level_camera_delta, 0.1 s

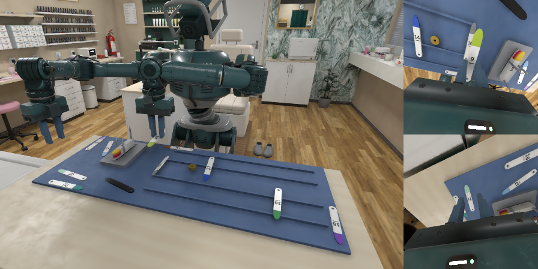R -461 316 648, 0 100 1, 41 -1 91, 30. L -143 318 679, 0 100 0, -97 0 24, 17. Base. Camera 442, 0 43 90, 100 0 0

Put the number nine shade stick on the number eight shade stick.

R500500500 L442495528500502500483 B500500500
